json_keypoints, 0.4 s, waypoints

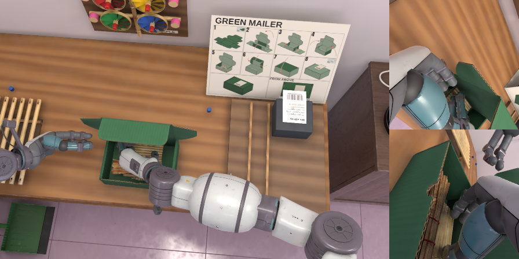R 712 175 879, 59 -11 -80, 29 95 8, 55, tips 21 20 154, 30 96 154, 6 96 154. L 698 322 1011, 13 -95 -28, -48 -30 82, 70, tips 22 -13 153, 30 -104 155, 6 -104 154. Base. Camera 372 -8 2100, 32 1 -95, 2 -100 0
{"right": {"points": [641.5, 188.6, 974.8, 701.1, 139.2, 875.6, 722.8, 211.2, 881.6], "thumb": [20.9, 20.2, 153.7], "index": [30.2, 95.5, 154.2], "middle": [5.6, 96.4, 154.5]}, "left": {"points": [682.9, 436.2, 1044.6, 676.3, 308.2, 1048.6, 719.7, 335.6, 974.1], "thumb": [22.1, -13.1, 153.0], "index": [30.0, -103.6, 154.6], "middle": [5.6, -104.2, 154.3]}, "base": [0.0, 0.0, 0.000]}

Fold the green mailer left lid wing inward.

{"right": {"points": [641.9, 185.4, 962.8, 699.8, 137.4, 861.6, 722.8, 210.8, 869.5], "thumb": [42.6, 18.3, 153.8], "index": [30.2, 95.6, 154.1], "middle": [5.6, 96.1, 154.4]}, "left": {"points": [714.9, 471.2, 1066.0, 691.4, 349.8, 1030.8, 758.6, 386.4, 979.9], "thumb": [21.1, -11.6, 152.8], "index": [30.0, -103.8, 154.6], "middle": [5.6, -104.5, 154.4]}}
